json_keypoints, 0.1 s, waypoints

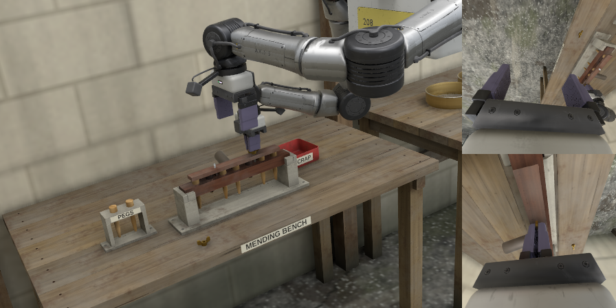R 281 -383 176, 0 0 -100, 0 100 0, 3. L 527 -1 437, 0 0 -100, 0 -100 0, 94. Base. Camera 1082 1049 862, -41 -82 -39, -86 49 -13
{"right": {"points": [281.7, -383.2, 296.2, 281.3, -394.8, 176.2, 281.2, -371.6, 176.2]}, "left": {"points": [527.4, -0.5, 557.3, 527.3, -57.6, 437.3, 527.3, 56.4, 437.2]}, "base": [0.0, 0.0, 0.000]}

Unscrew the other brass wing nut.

{"right": {"points": [281.2, -383.8, 296.2, 287.5, -391.3, 176.1, 275.0, -375.1, 176.2]}, "left": {"points": [527.2, -0.7, 557.8, 527.1, -57.9, 437.8, 527.1, 56.1, 437.7]}}
